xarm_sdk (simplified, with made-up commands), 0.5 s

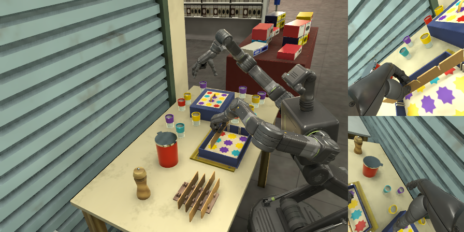R 519 -255 391, 0 0 -100, 100 0 0, 96, tips 15 -12 123, 23 106 124, 6 106 125, -10 40 66, -21 39 60. L 470 -77 128, 5 -3 -100, -87 49 -6, 0, tips 15 -39 124, 23 -52 125, 6 -53 125, -11 -42 56, -22 -42 51. Base. Camera 658 1107 970, 4 -85 -52, -100 1 -8
right.set_servo_cartesian([519.4, -255.2, 390.7, -179.9, 0.0, 89.9])
right.set_gripper_position(850)
right.move_thumb(15.0, -12.3, 123.0)
right.move_index(23.2, 105.5, 124.3)
right.move_middle(6.1, 106.3, 125.3)
right.move_ring(-10.1, 40.2, 66.4)
right.move_little(-21.1, 39.3, 59.6)
left.set_servo_cartesian([470.1, -77.0, 127.8, -176.7, 0.0, -119.5])
left.set_gripper_position(0)
left.move_thumb(14.7, -39.4, 123.5)
left.move_index(23.1, -52.4, 125.2)
left.move_middle(6.2, -52.9, 124.6)
left.move_ring(-10.5, -42.3, 56.1)
left.move_little(-22.2, -41.5, 50.8)
base.move(0.0, 0.0, 0.0)

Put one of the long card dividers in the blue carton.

right.set_servo_cartesian([519.6, -255.3, 390.6, -179.9, 0.0, 89.9])
right.move_thumb(14.9, -12.0, 123.1)
right.move_index(23.1, 105.6, 124.3)
right.move_middle(5.9, 106.3, 125.3)
right.move_ring(-10.2, 40.2, 66.6)
right.move_little(-20.8, 39.3, 59.6)
left.set_servo_cartesian([468.6, -77.7, 105.8, -176.2, 0.1, -119.0])
left.set_gripper_position(4)
left.move_thumb(17.0, -55.1, 117.4)
left.move_index(21.2, -43.7, 121.4)
left.move_middle(5.3, -46.1, 121.4)
left.move_ring(-10.7, -42.5, 55.9)
left.move_little(-21.8, -41.5, 50.6)
base.move(0.0, 0.1, 0.0)
